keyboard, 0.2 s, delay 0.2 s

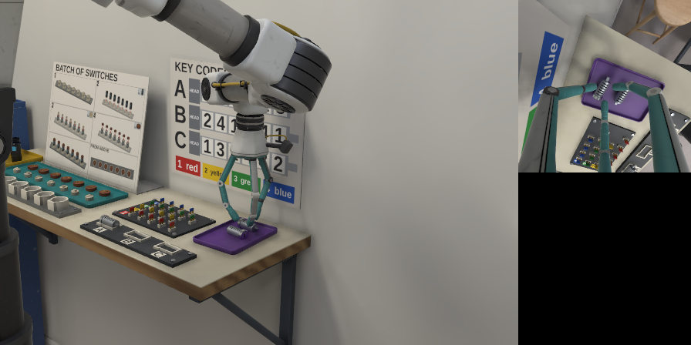R -12 490 1298, 0 100 0, -70 0 -71, 35, tips 0 -24 199, 20 12 199, -21 12 199. Camera 524, 1 28 96, 100 -3 0

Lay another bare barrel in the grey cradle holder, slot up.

> f4
